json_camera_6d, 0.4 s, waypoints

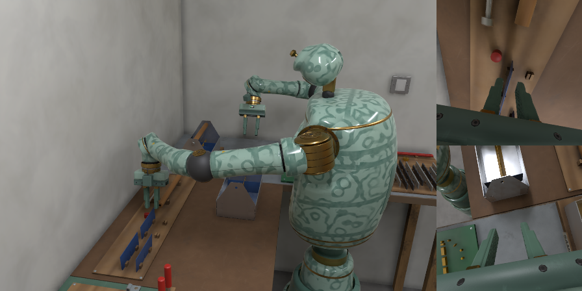R 139 -56 1770, -9 99 -11, -98 -7 18, 38. L -231 206 1430, -1 99 16, 98 4 -19, 22. Base. Camera 786, 1 -93 -37
{"right": {"position": [0.139, -0.056, 1.770], "rotation": [-0.171, -0.129, -0.977, -0.981, -0.073, 0.181], "gripper": 0.038}, "left": {"position": [-0.231, 0.206, 1.430], "rotation": [0.190, -0.160, 0.969, 0.982, 0.039, -0.187], "gripper": 0.022}, "base": [0.000, 0.000, 0.000]}

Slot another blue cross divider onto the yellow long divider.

{"right": {"position": [0.139, -0.056, 1.770], "rotation": [-0.171, -0.129, -0.977, -0.981, -0.073, 0.181], "gripper": 0.038}, "left": {"position": [-0.231, 0.228, 1.438], "rotation": [0.193, -0.157, 0.968, 0.981, 0.027, -0.191], "gripper": 0.022}, "base": [0.000, 0.000, 0.000]}
